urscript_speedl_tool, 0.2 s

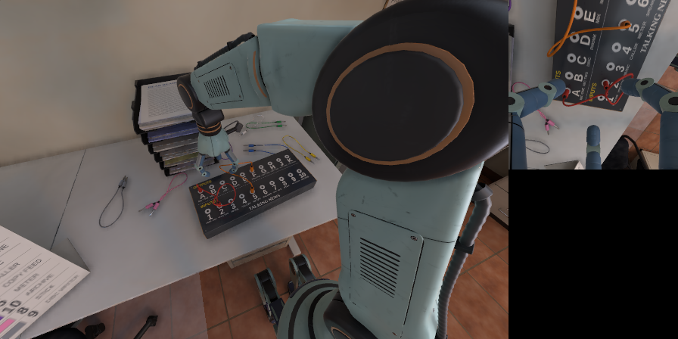R -115 432 354, -1 100 -1, 17 -1 -99, 72, tips 0 -44 147, 38 22 147, -38 22 146. Base. Camera 1393, 0 79 62, 100 0 0

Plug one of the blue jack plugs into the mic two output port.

speedl(in_tool([0.122, -0.244, 0.032, -0.05, -0.09, 0.23]), a=5)
rq_move(164)
set_thumb([0.000, 0.040, 0.000])
set_index([-0.031, -0.017, 0.000])
set_middle([0.030, -0.018, 0.000])
set_base([0.000, 0.000, 0.00])
